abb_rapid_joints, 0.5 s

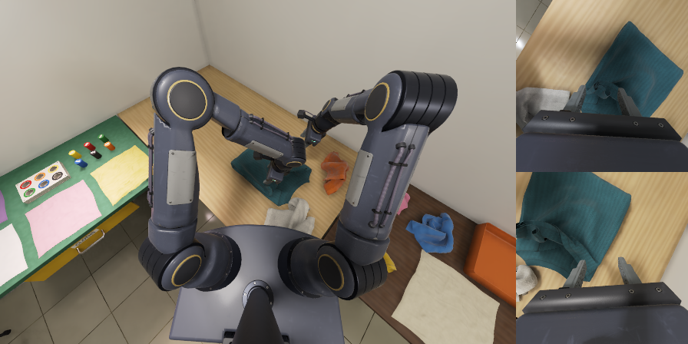R joints -16 44 -27 91 24 39 79, 558 -170 927, 19 28 -94, 97 -19 14, 59. L joints -30 52 21 104 -57 64 -13, 382 -22 927, 19 28 -94, 97 -20 13, 59. Torso joints 548. Base. Head 3 60. Camera 40 3 1545, 49 3 -87, 5 -100 0
T_ROB_R: MoveAbsJ [-16.2,43.8,-26.8,90.9,23.8,39.3,78.8], vmax, fine, tool0;
T_ROB_R: g_MoveTo 59.5;
T_ROB_L: MoveAbsJ [-29.6,51.8,20.6,104.3,-56.6,64.3,-13.0], vmax, fine, tool0;
T_ROB_L: g_MoveTo 58.9;
Set_torso [548.4];
Set_base [0.0,0.0,0.0];
Set_head [2.9,60.3];

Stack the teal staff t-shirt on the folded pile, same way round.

T_ROB_R: MoveAbsJ [-23.9,48.3,-30.6,82.8,13.8,47.7,79.2], vmax, fine, tool0;
T_ROB_R: g_MoveTo 62.5;
T_ROB_L: MoveAbsJ [-21.9,45.8,21.5,105.1,-50.6,58.4,-9.8], vmax, fine, tool0;
T_ROB_L: g_MoveTo 64.9;
Set_base [-0.1,-0.1,0.0];
Set_head [3.1,60.3];
